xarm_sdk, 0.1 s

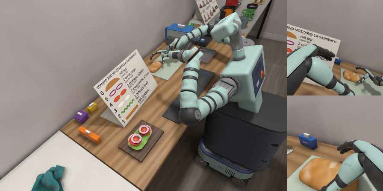R 705 7 57, 4 71 -71, 100 2 8, 81, tips 13 -18 99, 18 96 100, 3 97 101. L 449 207 309, 40 -77 -49, -87 -49 6, 81, tips 13 10 103, 18 -89 104, 3 -89 105. Base. Camera -4 1037 887, 47 -55 -69, -81 -58 -9
right.set_servo_cartesian([705.5, 7.0, 57.3, 173.9, -44.8, 95.2])
right.set_gripper_position(850)
right.move_thumb(12.7, -17.9, 98.9)
right.move_index(17.8, 95.8, 99.9)
right.move_middle(3.3, 96.8, 100.7)
left.set_servo_cartesian([448.9, 207.2, 309.4, 173.3, -60.6, -54.7])
left.set_gripper_position(850)
left.move_thumb(12.7, 10.3, 103.3)
left.move_index(17.8, -89.0, 104.3)
left.move_middle(3.4, -89.5, 105.3)
base.move(0.0, 0.0, 0.0)

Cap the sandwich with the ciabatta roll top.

right.set_servo_cartesian([707.4, 16.5, 40.8, 174.1, -44.8, 94.9])
right.move_thumb(12.7, -18.8, 99.4)
right.move_index(18.0, 97.6, 99.7)
right.move_middle(3.3, 98.0, 100.7)
left.set_servo_cartesian([449.2, 207.4, 309.2, 173.4, -60.7, -54.8])
base.move(0.1, -0.2, 0.0)
